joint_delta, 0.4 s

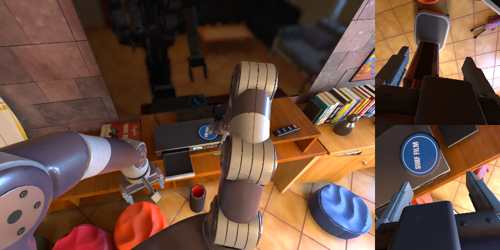R joints 39 30 19 113 -26 -12 25, 422 -458 1109, 44 -24 -87, -59 -80 -8, 94. L joints -45 14 9 121 0 36 45, 285 -39 1201, 0 0 -100, 0 -100 0, 94. Torso joints 911. Camera 11 -42 1786, 58 -33 -74, -49 -87 0

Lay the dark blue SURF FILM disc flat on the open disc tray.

R568627497424306215911500 L501499499500500503499500 T499
